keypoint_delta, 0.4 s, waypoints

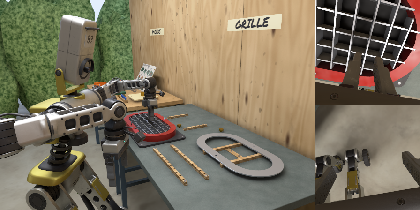R -139 413 703, 0 100 0, -18 0 -98, 110. L -54 459 1372, 0 100 0, 38 0 -93, 21. Base. Camera 569, -1 27 96, 100 4 0

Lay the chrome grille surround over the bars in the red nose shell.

R500499500 L501500500499499500498499500 B503500504
